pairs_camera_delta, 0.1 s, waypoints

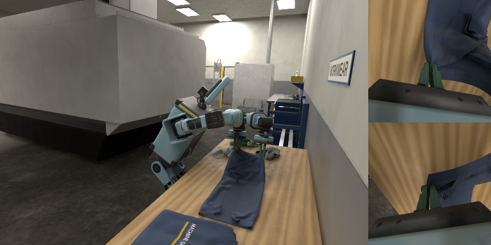R 345 175 1558, -7 99 11, 91 11 -39, 5. L 499 206 1507, -8 99 7, -91 -10 41, 7. Base. Camera 1449, 2 -98 -20

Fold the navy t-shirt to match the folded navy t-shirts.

R: position x=+1 y=+1 z=+1 rotation rx=-0.2 ry=+0.0 rz=+0.3 grip=+2 | L: position x=+1 y=+0 z=+0 rotation rx=-0.5 ry=-0.1 rz=+0.3 grip=+1 | base forward=+0 left=-1 turn_left=+0.0
